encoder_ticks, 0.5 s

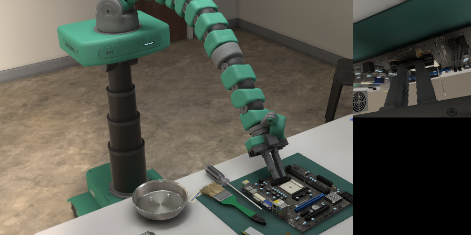R joints -44 33 23 7 -9 2 19, 878 82 28, 74 -11 -66, 15 99 0, 11. Torso joints 392. Camera 1759 -755 846, -77 44 -46, 52 85 -4
1551,2425,2305,2127,1948,2076,2260,11,392

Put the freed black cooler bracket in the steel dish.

1546,2421,2310,2129,1943,2077,2255,9,392
